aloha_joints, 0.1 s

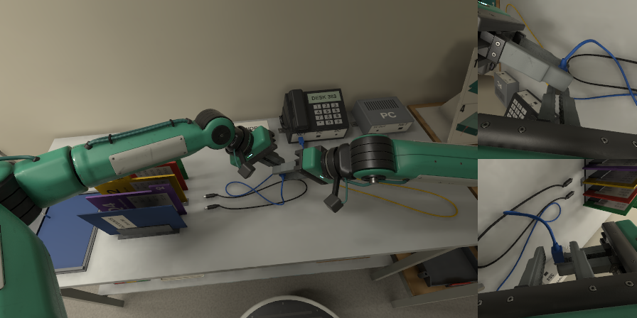R joints 57 38 -79 124 -135 50 -85, 493 20 139, 34 67 -66, -1 70 71, 36. L joints 74 43 -90 110 97 -43 58, 523 27 142, 0 -71 -71, 0 71 -71, 7. Torso joints 613. Base. Camera 178 134 643, 59 -1 -80, -8 -100 -5
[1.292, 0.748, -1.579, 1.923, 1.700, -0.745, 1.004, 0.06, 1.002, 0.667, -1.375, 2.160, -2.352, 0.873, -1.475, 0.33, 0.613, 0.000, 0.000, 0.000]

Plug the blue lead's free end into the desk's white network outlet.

[1.292, 0.749, -1.579, 1.923, 1.701, -0.745, 1.003, 0.00, 1.003, 0.667, -1.375, 2.159, -2.350, 0.873, -1.476, 0.00, 0.613, 0.000, 0.000, 0.000]
